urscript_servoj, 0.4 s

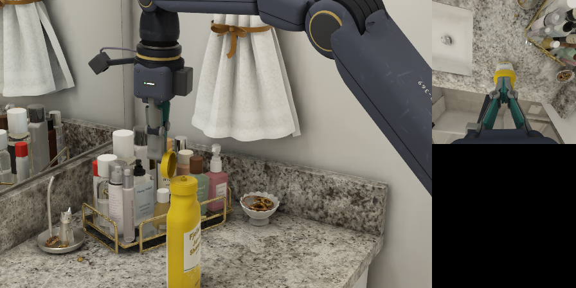R joints -1 38 -18 59 12 83 -28, 628 -74 239, 3 1 -100, 23 -97 0, 0. Camera 66 756 604, 46 -82 -34, -87 -49 1
servoj([-0.0140, 0.6641, -0.3130, 1.0281, 0.2081, 1.4452, -0.4923])
rq_move(255)

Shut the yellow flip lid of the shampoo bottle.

servoj([-0.0261, 0.5793, -0.3230, 1.1993, 0.1811, 1.3817, -0.5164])
rq_move(254)
